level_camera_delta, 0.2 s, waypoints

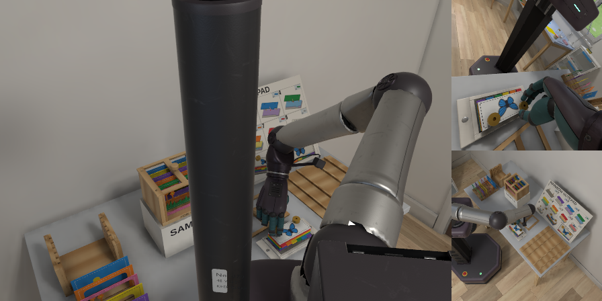R 129 755 717, 0 100 0, -25 0 -97, 17, tips 14 30 125, 24 63 126, 7 62 126, -10 40 66, -22 39 60. Base. Camera 811, -1 57 82, 100 1 0

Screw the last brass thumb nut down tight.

R500502500500525500484t501506498i499495499m499497498r500500497l501501498
